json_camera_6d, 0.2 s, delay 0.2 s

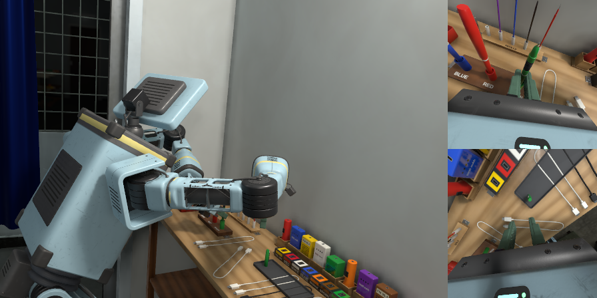R 138 260 1376, -9 97 21, -13 20 -97, 28. L -2 273 1616, 60 50 63, 61 23 -76, 9. Base. Camera 678, 9 -97 -21
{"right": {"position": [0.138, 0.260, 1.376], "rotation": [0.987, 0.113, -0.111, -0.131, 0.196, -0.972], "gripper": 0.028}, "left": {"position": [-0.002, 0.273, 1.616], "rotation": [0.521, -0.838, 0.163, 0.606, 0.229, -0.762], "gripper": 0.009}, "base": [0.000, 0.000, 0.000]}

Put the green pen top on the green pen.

{"right": {"position": [0.155, 0.308, 1.358], "rotation": [0.805, -0.058, 0.590, 0.587, 0.217, -0.780], "gripper": 0.028}, "left": {"position": [-0.002, 0.274, 1.617], "rotation": [0.523, -0.837, 0.163, 0.607, 0.231, -0.761], "gripper": 0.000}, "base": [0.000, 0.000, 0.000]}
